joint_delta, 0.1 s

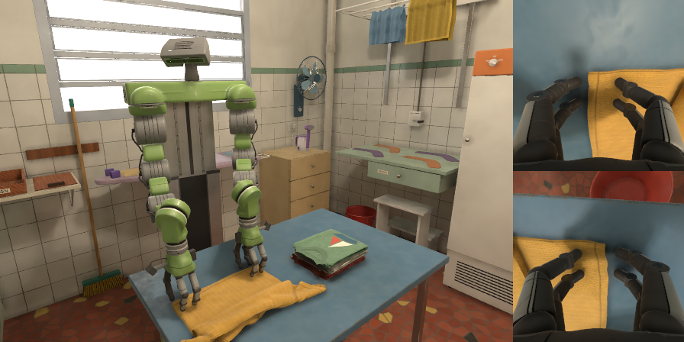R joints 7 9 34 69 56 -142 -143, 554 -249 16, 5 1 -100, -98 -21 -5, 47, tips 18 -31 147, 18 32 147, -18 32 146, -18 -31 147. L joints -26 1 55 51 46 -131 -99, 512 -5 16, 5 0 -100, 99 13 5, 47, tips 19 31 147, 18 -33 146, -18 -33 146, -18 32 146. Torso joints 661. Base. Camera 1343 -435 599, -84 47 -26, 49 87 -2

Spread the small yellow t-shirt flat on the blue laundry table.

R500500498501498504498492t500505500i500495500m500495500r500505500 L499499495503493507497492t500495500i500503500m500503500r500495500
